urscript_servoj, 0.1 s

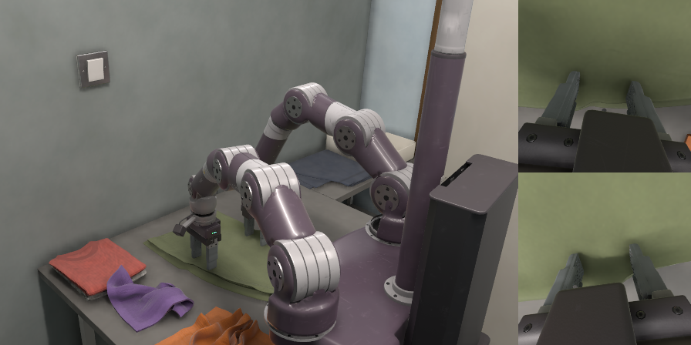R joints 6 51 17 86 1 27 -86, 496 -237 805, 0 1 -100, 98 -19 -1, 60. L joints -27 60 26 45 0 48 -74, 533 -49 806, 1 0 -100, -98 19 -1, 60. Torso joints 701. Base. Camera -349 848 1667, 55 -71 -43, -78 -62 2
servoj([0.1117, 0.8830, 0.2889, 1.4959, 0.0133, 0.4759, -1.5011]) # right
rq_move(92) # right
servoj([-0.4692, 1.0421, 0.4520, 0.7916, -0.0057, 0.8464, -1.2887]) # left
rq_move(91) # left
set_torso([0.701])
set_base([0.000, 0.000, 0.0000])

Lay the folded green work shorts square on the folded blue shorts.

servoj([0.1112, 0.8855, 0.2893, 1.4942, 0.0134, 0.4745, -1.5007]) # right
servoj([-0.4684, 1.0476, 0.4514, 0.7887, -0.0055, 0.8445, -1.2895]) # left
